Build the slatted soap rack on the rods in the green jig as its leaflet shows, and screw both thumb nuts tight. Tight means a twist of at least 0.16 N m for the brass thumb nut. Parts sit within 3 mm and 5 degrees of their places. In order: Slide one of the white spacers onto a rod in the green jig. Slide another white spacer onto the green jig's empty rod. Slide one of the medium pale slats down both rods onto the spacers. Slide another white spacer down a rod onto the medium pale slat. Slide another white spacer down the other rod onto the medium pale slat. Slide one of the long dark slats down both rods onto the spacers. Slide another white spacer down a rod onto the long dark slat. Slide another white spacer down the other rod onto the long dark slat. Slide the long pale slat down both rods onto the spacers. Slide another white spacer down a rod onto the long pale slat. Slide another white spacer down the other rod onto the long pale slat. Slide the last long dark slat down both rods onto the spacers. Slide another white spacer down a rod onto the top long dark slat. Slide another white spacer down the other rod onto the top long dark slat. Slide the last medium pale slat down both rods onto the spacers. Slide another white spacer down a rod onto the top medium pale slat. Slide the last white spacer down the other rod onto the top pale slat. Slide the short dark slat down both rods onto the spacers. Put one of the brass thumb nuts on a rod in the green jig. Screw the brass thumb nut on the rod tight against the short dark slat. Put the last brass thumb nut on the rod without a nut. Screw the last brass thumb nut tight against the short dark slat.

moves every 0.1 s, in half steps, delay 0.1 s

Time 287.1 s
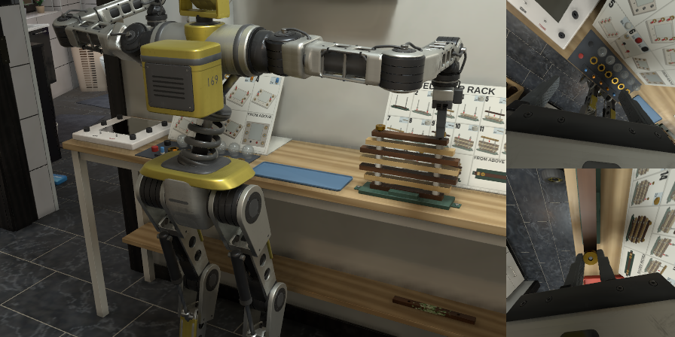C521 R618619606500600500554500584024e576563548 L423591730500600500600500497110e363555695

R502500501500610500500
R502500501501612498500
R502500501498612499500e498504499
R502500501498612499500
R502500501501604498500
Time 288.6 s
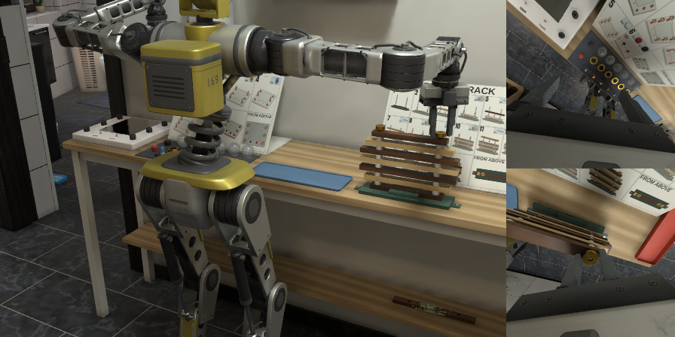C521 R618619606500600500599500512032e576562548 L423591730500600500600500497110e363555695

R500500500500388500500
R500502500500388500500
R500500500500386500500
R500500500500386500500e499506502
R500500500500388500500
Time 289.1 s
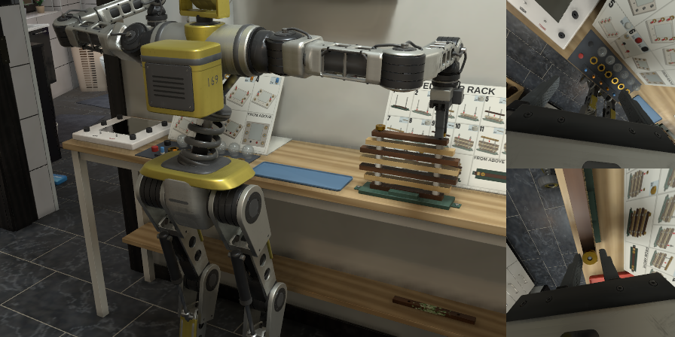C521 R618619606500600500537500593032e576562548 L423591730500600500600500497110e363555695

R500500500500388500500
R498500499499388502500
R500500500500388500500
R500500500500388500500
R500500500500388500500e498502499
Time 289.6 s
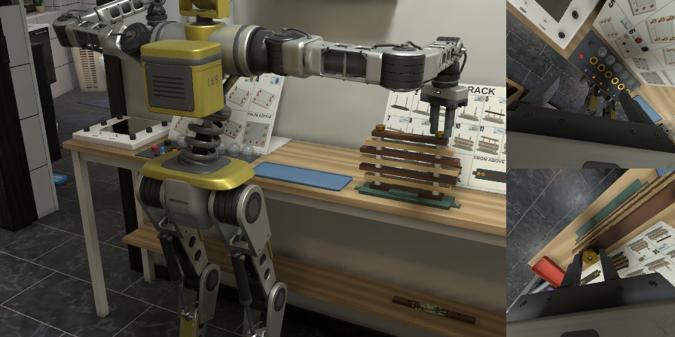C521 R618619606500600500429500570032e576562548 L423591730500600500600500497110e363555695

R500500500500386500500
R500500500500386500500
R500500500500388500500e499504502
R502500501500388500500
R500500500498388499500
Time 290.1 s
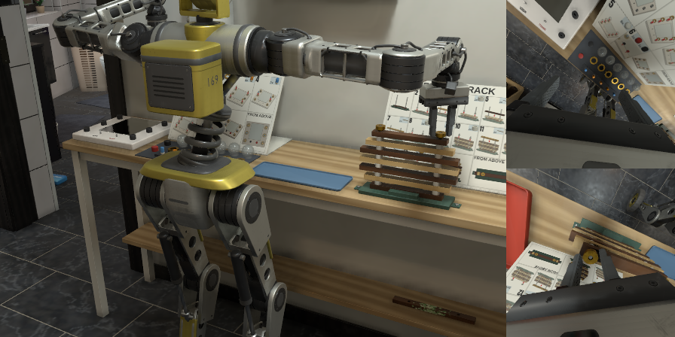C521 R618619606500600500402500481032e576563548 L423591730500600500600500497110e363555695

R500500500498388499500
R500500500500388500500
R500500500500394500500e499504502
R500500500500434500500
hold
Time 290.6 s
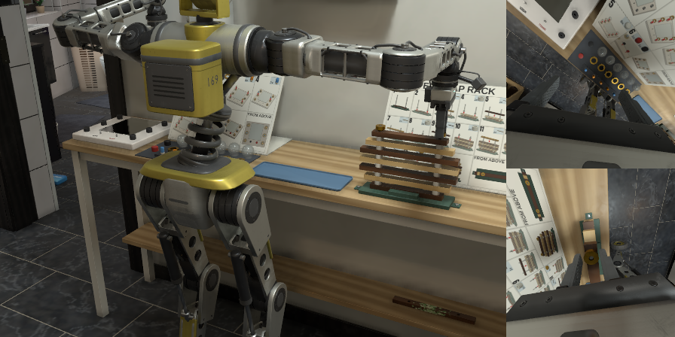C521 R618619607500600500466500406032e576563548 L423591730500600500600500497110e363555695

hold
R500500500500500500488
hold
hold
hold
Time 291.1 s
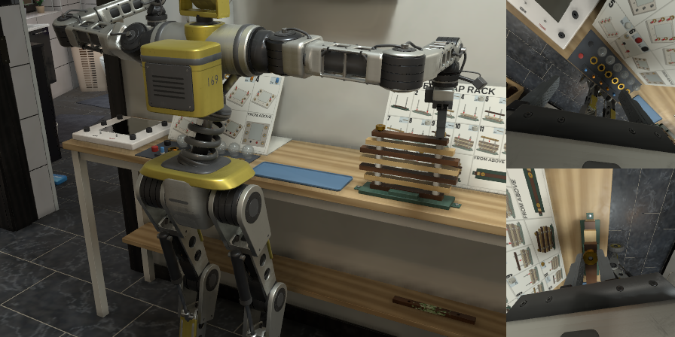C521 R618619606500600499467499406024e576563548 L423591730500600500600500497110e363555695

hold
R501500503502500501495
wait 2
R501500503501546498500
R501500503501592498500
R501500503500608500500
R501500503500608500500e498504499
R501500503501608498500
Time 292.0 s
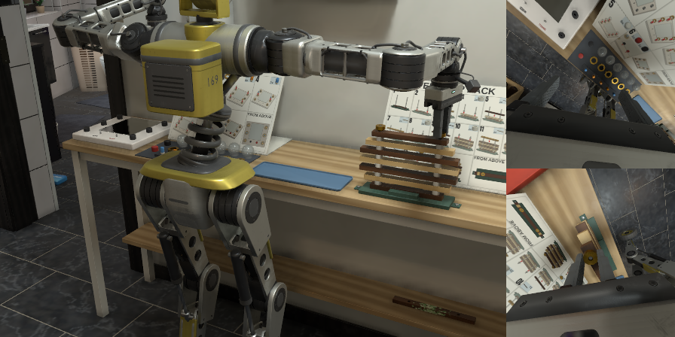C521 R618619606500600499423499436024e576562548 L423591730500600500600500497110e363555695

R501500503501610498500
R501500503501610498500
R501500503501610498500e499504502
R501500503501610498500
R501500503501608498500
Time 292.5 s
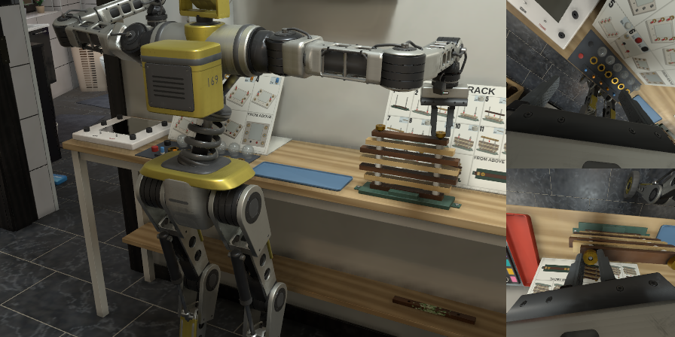C521 R618619606500600499406500533024e576563548 L423590730500600500600500497110e363555695

R501500503501608498500
R501500503501610498500
R501500503501610498500e499506502
R501500503501608498500
R501500503501598498500
